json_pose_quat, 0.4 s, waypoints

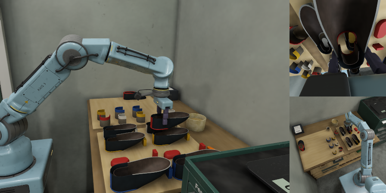R 647 -111 112, -1 -1 -100, 0 -100 1, 54. Camera 357 -820 416, 29 92 -28, 96 -29 3
{"arm": {"position": [0.647, -0.111, 0.112], "rotation": [0.003, 1.000, -0.002, -0.004], "gripper": 0.054}}

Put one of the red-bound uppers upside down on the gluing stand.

{"arm": {"position": [0.644, -0.247, 0.102], "rotation": [0.002, 1.000, 0.001, -0.006], "gripper": 0.051}}
